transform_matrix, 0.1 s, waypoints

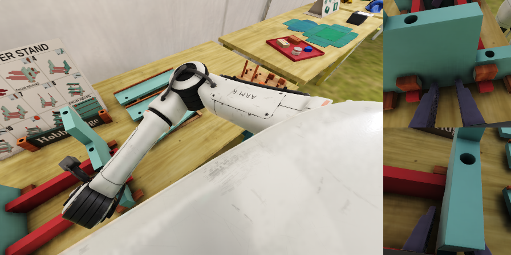R 418 115 31, 64 4 -77, 11 -99 3, 41. L 378 429 32, 9 -68 -73, -99 -12 -1, 30. Base. Head -31 55. Camera 132 -38 515, 49 -30 -82, -52 -85 0
right matrix: 0.761 0.108 0.639 0.418 0.104 -0.994 0.045 0.115 0.640 0.032 -0.768 0.031; gripper: 0.041
left matrix: 0.077 -0.993 0.090 0.378 -0.724 -0.118 -0.680 0.429 0.686 -0.013 -0.728 0.032; gripper: 0.030
base: 0.000 0.000 0.000
head: -0.549 0.959

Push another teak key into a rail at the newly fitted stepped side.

right matrix: 0.762 0.108 0.639 0.381 0.095 -0.994 0.055 0.111 0.641 0.019 -0.768 0.081
left matrix: 0.083 -0.993 0.087 0.375 -0.723 -0.121 -0.681 0.454 0.686 -0.006 -0.727 0.080
head: -0.534 0.957
